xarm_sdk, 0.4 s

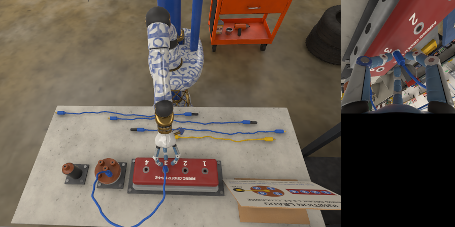R 685 11 158, 58 3 -81, 80 19 58, 35, tips 0 -23 145, 24 14 146, -25 12 146. Base. Camera 965 66 1014, -52 -5 -85, -3 100 -3
arm.set_servo_cartesian([685.0, 10.8, 158.2, 144.7, 5.1, 99.9])
arm.set_gripper_position(212)
arm.move_thumb(0.0, -22.7, 144.8)
arm.move_index(23.6, 13.6, 145.7)
arm.move_middle(-24.6, 11.9, 145.7)
base.move(0.0, 0.0, 0.0)

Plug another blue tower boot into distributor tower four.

arm.set_servo_cartesian([639.6, 77.3, 170.7, 153.2, -3.6, 88.9])
arm.set_gripper_position(372)
arm.move_thumb(0.0, -37.6, 146.7)
arm.move_index(34.3, 19.8, 146.4)
arm.move_middle(-34.5, 19.9, 146.7)
base.move(0.1, -0.1, 0.0)
